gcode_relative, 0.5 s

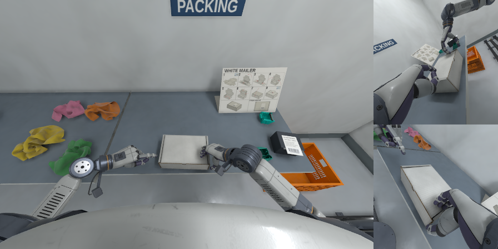R 345 -98 898, -11 19 -98, 85 53 1, 57, tips 15 10 124, 21 82 125, 4 83 125, -13 83 121, -28 84 110. L 341 200 913, 22 -40 -89, -42 79 -45, 0, tips 32 -78 94, 29 -110 122, 5 -40 64, -10 -38 59, -22 -37 54. Base. Head 0 53. Camera 124 1 1485, 60 0 -80, 0 -100 0

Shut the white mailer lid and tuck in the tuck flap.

T1 G91 G1 X13.6 Y-27.1 Z33.7 A0.9 B-3.8 C-0.7 S32.9
T1 M100 (thumb) 0.1 5.2 0.1
T1 M100 (index) 0.0 -5.1 0.1
T1 M100 (middle) 0.0 -6.6 0.3
T1 M100 (ring) -0.1 -5.5 0.1
T1 M100 (little) 0.2 -6.4 0.5
T2 G91 G1 X-33.8 Y-80.3 Z-16.2 A13.8 B-1.2 C2.5 S0.0
